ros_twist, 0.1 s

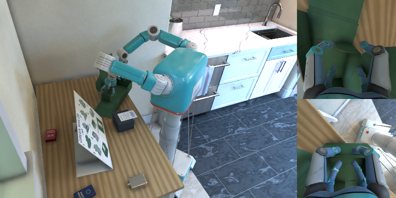R 487 -23 883, -1 0 -100, -85 53 1, 42, tips 0 -28 123, 26 0 122, 0 27 122, -26 0 123. L 460 206 899, 27 7 -96, 31 94 15, 86, tips 0 51 124, 49 0 124, 0 -48 124, -48 0 124. Base. Camera -376 1232 1870, 35 -71 -62, -87 -49 7

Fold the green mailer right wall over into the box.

right_twist: {linear: {x: 0.000, y: -0.002, z: -0.040}, angular: {x: 0.00, y: 0.00, z: 0.00}}
right_gripper: {position: 0.046}
right_thumb: {thumb_x: 0.000, thumb_y: 0.000, thumb_z: 0.000}
right_index: {index_x: 0.000, index_y: 0.000, index_z: 0.000}
right_middle: {middle_x: 0.000, middle_y: 0.000, middle_z: 0.000}
right_ring: {ring_x: 0.000, ring_y: 0.000, ring_z: 0.000}
left_twist: {linear: {x: -0.088, y: 0.027, z: 0.010}, angular: {x: -0.08, y: 0.31, z: 0.62}}
left_gripper: {position: 0.110}
left_thumb: {thumb_x: 0.000, thumb_y: 0.000, thumb_z: 0.000}
left_index: {index_x: 0.000, index_y: 0.000, index_z: 0.000}
left_middle: {middle_x: 0.000, middle_y: 0.000, middle_z: 0.000}
left_ring: {ring_x: 0.000, ring_y: 0.000, ring_z: 0.000}
cmd_vel: {linear: {x: 0.000, y: 0.000}, angular: {z: 0.00}}
